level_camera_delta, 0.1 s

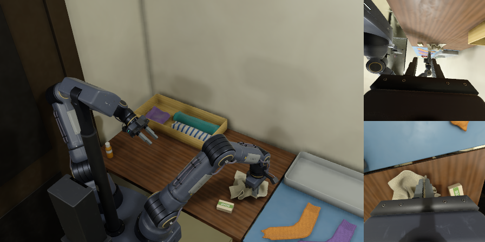R 261 1313 1107, 0 100 0, -67 0 -74, 4. L -201 1185 1344, 71 51 -49, 57 0 82, 35. Base. Camera 1376, -3 63 78, 100 5 0

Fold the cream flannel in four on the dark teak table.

R497471508500502500499 L500500500 B500500500
